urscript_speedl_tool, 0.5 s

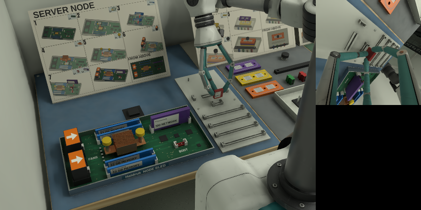R 171 679 828, 19 86 -47, 34 -51 -79, 18, tips 0 -7 195, 20 5 198, -17 3 198. Camera 1575, -1 66 75, 100 2 0

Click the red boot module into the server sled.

speedl(in_tool([-0.004, -0.007, 0.021, -0.07, 0.00, -0.02]), a=5)
rq_move(251)
set_thumb([0.000, 0.000, 0.000])
set_index([0.000, 0.000, 0.000])
set_middle([0.000, 0.000, 0.000])
